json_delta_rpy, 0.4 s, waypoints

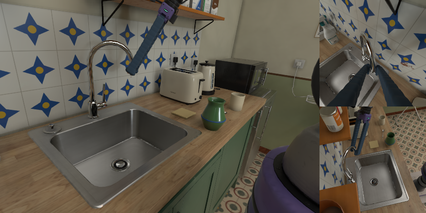R 776 -217 410, 42 27 -87, 54 -84 0, 27. Camera 122 367 567, 59 -72 -37, -76 -65 6

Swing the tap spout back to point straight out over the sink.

{"arm": {"position": {"x": -8.3, "y": 3.5, "z": 0.0}, "rotation": {"roll": -0.1, "pitch": -0.1, "yaw": -0.3}}}
